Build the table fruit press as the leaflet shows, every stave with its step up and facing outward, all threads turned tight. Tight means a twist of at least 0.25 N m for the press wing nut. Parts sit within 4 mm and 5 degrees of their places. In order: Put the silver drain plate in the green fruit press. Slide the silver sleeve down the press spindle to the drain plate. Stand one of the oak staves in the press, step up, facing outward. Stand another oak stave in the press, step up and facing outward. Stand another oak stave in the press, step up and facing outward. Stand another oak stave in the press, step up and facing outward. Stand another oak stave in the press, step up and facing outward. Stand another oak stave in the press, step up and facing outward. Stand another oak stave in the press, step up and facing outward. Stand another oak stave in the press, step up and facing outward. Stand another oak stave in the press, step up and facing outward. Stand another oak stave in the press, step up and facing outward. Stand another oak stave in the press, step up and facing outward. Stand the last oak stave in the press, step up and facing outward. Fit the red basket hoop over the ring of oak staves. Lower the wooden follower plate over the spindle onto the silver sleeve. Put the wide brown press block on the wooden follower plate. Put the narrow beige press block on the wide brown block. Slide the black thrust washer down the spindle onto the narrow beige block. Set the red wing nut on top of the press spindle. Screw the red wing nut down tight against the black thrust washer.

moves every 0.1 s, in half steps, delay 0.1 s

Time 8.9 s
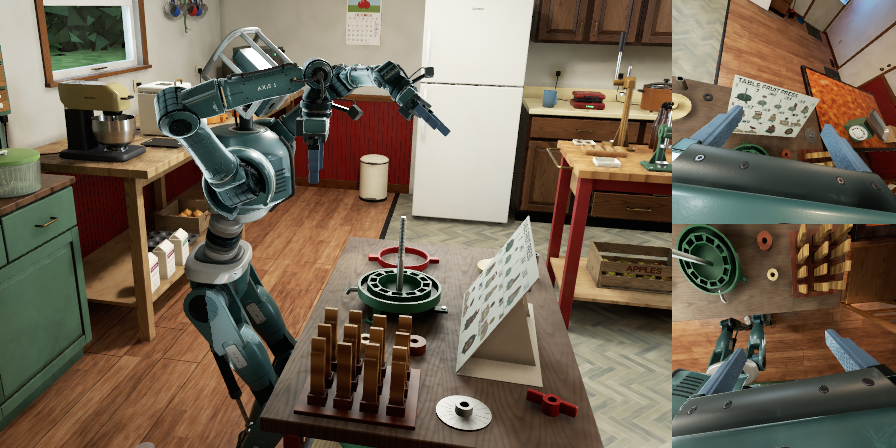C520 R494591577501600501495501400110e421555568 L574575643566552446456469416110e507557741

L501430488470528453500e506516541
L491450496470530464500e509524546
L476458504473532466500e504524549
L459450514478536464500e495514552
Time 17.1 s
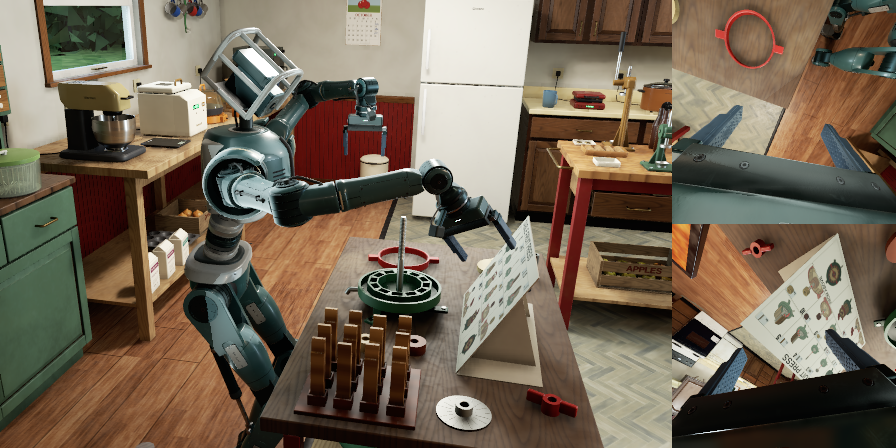C520 R586628556556582505426548548110e481599552 L528618744500600500400500506110e478577798

R472506417425480535500
R471492418431482536500
R470480424437484536500
R471472433444486533500
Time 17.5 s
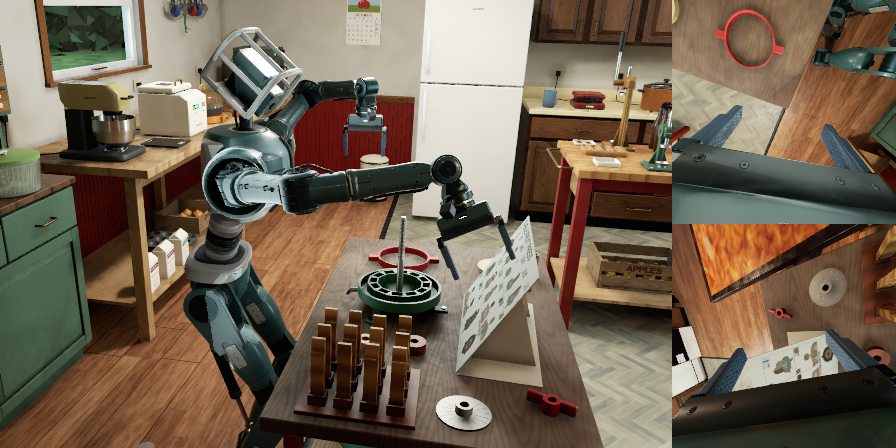C520 R580628538536587465409541509110e485593556 L528618744500600500400500506110e478577798

R473470442450488533500e511478515
R475470450457492530500e513478516
R479470462465494526500
R483472469471494524500
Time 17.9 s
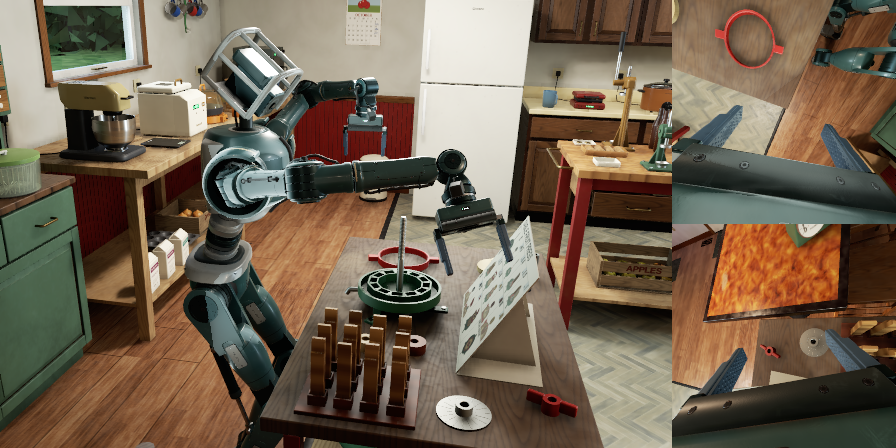C520 R575622526520576438402518490110e488589560 L528618744500600500400500506110e478577798

R487474476476496521500
R490480481482498516500
R493486488487498511500
R496492493492498506500
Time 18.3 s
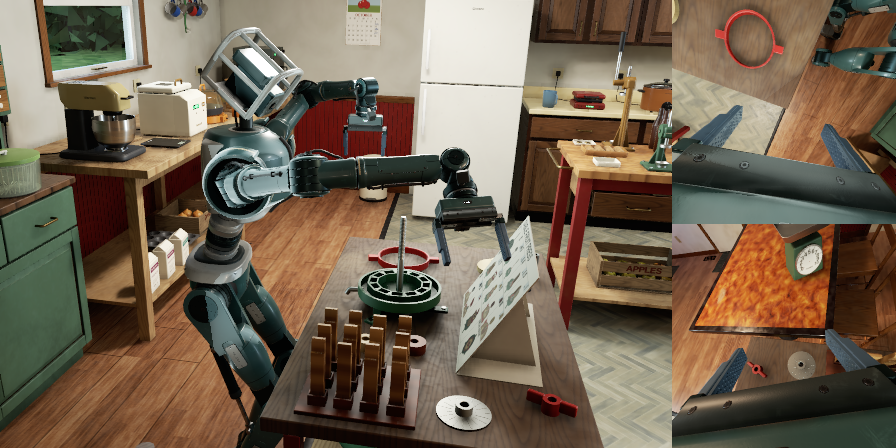C520 R572617521512567427401502485110e490586562 L528618744500600500400500506110e478577798

R499496498
hold
hold
R500502500500500500460
R500518500500500500460
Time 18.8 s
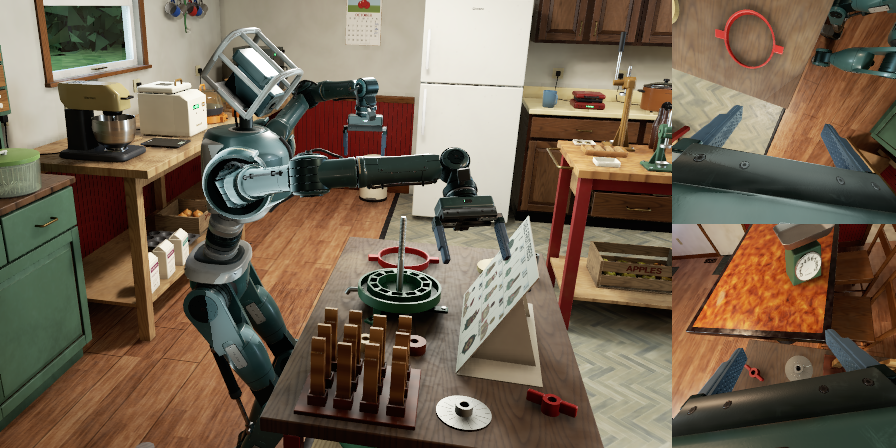C520 R572616521512566425401500484110e490586562 L528618744500600500400500506110e478577798

R500540500500500500460
R500572498500500500460
R500598498
R500614500
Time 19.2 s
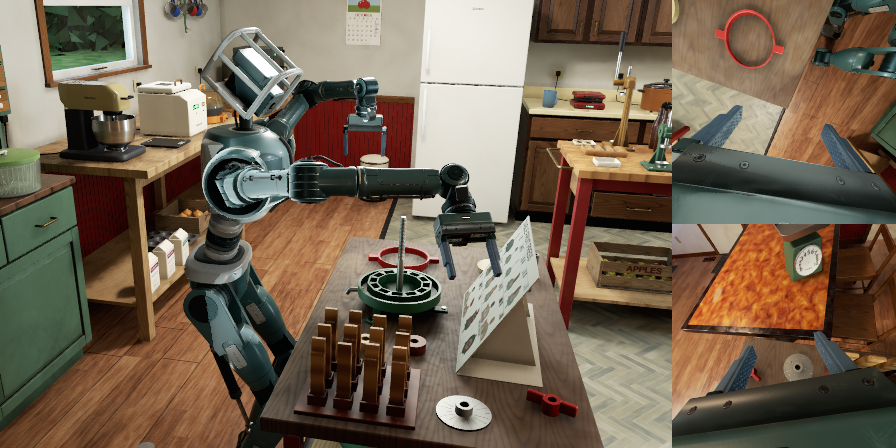C520 R572627521512565425401500485077e490589561 L528618744500600500400500506110e478577798

R500620500
R502620500
R502620500
R500618502
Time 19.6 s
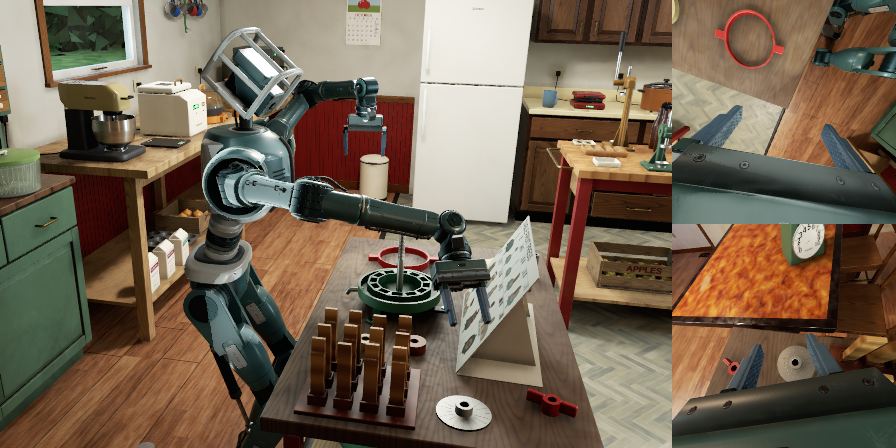C520 R572653520512565425401500485059e491599559 L528618744500600500400500506110e478577798

R500618500
R500614498
R502604500
R501578502
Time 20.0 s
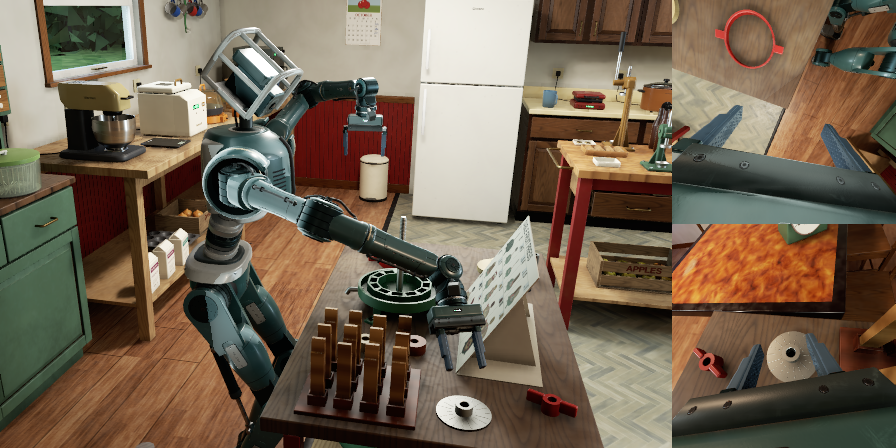C520 R571679520511565425401500485059e495611563 L528618744500600500400500506110e478577798

R500550502
R500524500
hold
hold
